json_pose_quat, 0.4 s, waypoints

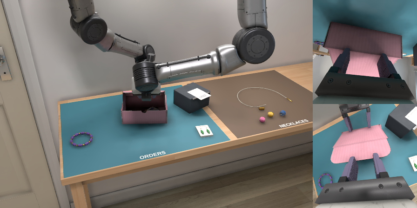R 82 21 166, 71 -4 -71, -6 -100 0, 40. L 246 25 80, -67 4 -74, -6 -100 0, 70. Base. Camera -804 52 650, 85 -6 -52, -8 -100 -1
{"right": {"position": [0.082, 0.021, 0.166], "rotation": [0.011, 0.923, -0.027, 0.383], "gripper": 0.040}, "left": {"position": [0.246, 0.025, 0.080], "rotation": [0.010, -0.933, 0.028, 0.359], "gripper": 0.070}, "base": [0.000, 0.000, 0.000]}

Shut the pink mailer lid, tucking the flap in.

{"right": {"position": [0.092, 0.022, 0.126], "rotation": [0.014, 0.901, -0.027, 0.432]}, "left": {"position": [0.244, 0.026, 0.078], "rotation": [0.010, -0.936, 0.028, 0.351]}}
